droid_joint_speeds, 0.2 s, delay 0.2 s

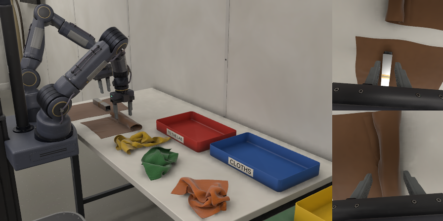R joints -5 48 25 100 -48 54 -31, 445 -38 847, 0 0 -100, 100 1 0, 66. L joints -3 25 8 107 -32 50 -60, 454 178 922, 10 0 -100, -100 0 -10, 30. Torso joints 482. Base. Camera -380 -1702 1504, 51 79 -33, 84 -55 -2

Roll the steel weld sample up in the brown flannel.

[0.01, 0.04, -0.01, -0.05, 0.00, 0.00, -0.03, 0.46, 0.00, 0.00, 0.00, 0.00, 0.00, 0.00, 0.00, 0.72, 0.000, 0.000, 0.000, 0.00]
